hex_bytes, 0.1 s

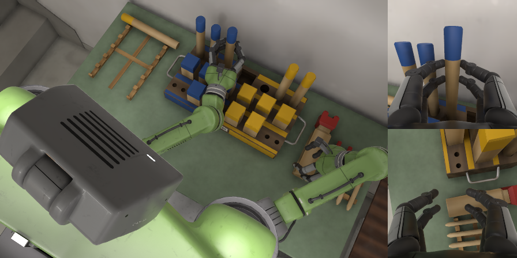R 326 1079 249, -37 90 24, 63 6 78, 52, tips 18 -34 146, 18 34 146, -18 34 146, -18 -34 146. L 98 989 594, 29 0 96, 96 0 -29, 23, tips 18 20 145, 18 -20 145, -18 -20 145, -18 20 146. Base. Camera 1199, -1 95 31, 100 2 0

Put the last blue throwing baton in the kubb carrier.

8008008008008008009618008008008008008008008008008008008007B47FD808800800800EF1800800800800800800800800800800800800800800800
